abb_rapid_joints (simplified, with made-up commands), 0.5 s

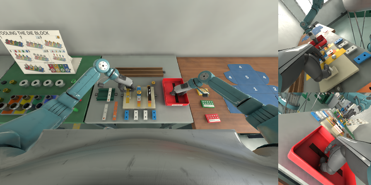R joints 33 47 -48 79 93 -63 -84, 415 -267 2, 4 0 -100, 0 100 0, 9, tips 18 30 107, 18 63 108, 6 44 65. L joints 35 23 -40 91 74 -82 -49, 396 69 87, -17 -7 -98, 0 100 -7, 6, tips 18 -31 107, 18 -61 108, 6 -44 64. Torso joints 373. Base. Head 0 62. Camera 111 0 610, 47 0 -88, 0 -100 0
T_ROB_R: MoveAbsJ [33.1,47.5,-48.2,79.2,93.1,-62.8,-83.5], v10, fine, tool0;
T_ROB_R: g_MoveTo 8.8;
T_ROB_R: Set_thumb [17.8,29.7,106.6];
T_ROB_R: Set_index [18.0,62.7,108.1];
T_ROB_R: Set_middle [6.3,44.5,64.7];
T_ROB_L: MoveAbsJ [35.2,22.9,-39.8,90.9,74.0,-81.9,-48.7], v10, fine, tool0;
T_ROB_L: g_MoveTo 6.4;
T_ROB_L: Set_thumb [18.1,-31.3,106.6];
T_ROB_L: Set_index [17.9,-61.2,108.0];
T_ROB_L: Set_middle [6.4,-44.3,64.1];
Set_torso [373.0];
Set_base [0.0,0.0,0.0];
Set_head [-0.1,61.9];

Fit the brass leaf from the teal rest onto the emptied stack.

T_ROB_R: MoveAbsJ [33.1,47.5,-48.2,79.3,93.1,-62.8,-83.5], v10, fine, tool0;
T_ROB_R: g_MoveTo 13.6;
T_ROB_R: Set_thumb [16.9,27.1,106.5];
T_ROB_R: Set_index [16.9,66.7,108.1];
T_ROB_R: Set_middle [6.3,43.2,72.5];
T_ROB_L: MoveAbsJ [35.1,22.9,-39.7,90.8,74.1,-81.7,-49.0], v10, fine, tool0;
T_ROB_L: g_MoveTo 0.0;
T_ROB_L: Set_thumb [18.3,-34.1,105.1];
T_ROB_L: Set_index [18.4,-57.4,106.3];
T_ROB_L: Set_middle [6.5,-44.3,64.0];
Set_base [-0.1,0.0,0.0];
